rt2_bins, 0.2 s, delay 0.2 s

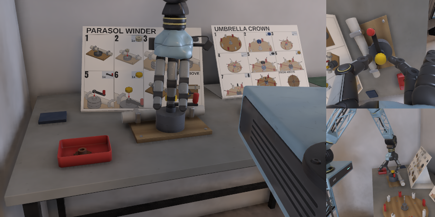R 516 326 894, 0 1 -100, -100 6 0, 42, tips 0 -34 176, 30 122 160, 0 31 178, -30 125 157. Camera -230 354 1139, 93 -1 -36, 0 -100 2

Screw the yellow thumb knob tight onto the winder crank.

0 128 128 127 128 128 201 203 128 131 128 128 128 128 128 126 128 128 128 128
